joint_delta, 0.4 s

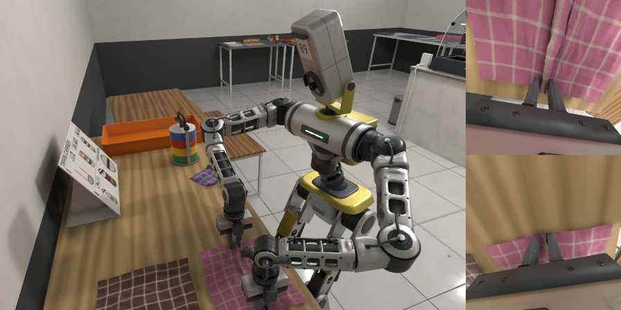R joints 84 15 -107 90 -96 71 2, 425 -20 13, 1 1 -100, -96 27 0, 17. L joints 66 40 -77 84 72 -85 -63, 495 216 13, 0 0 -100, -96 27 0, 18. Torso joints 396. Base. Camera 848 592 760, -50 -73 -48, -82 57 0

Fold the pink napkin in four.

R498501499499499498498492 L499498500494503500496491 B500500500
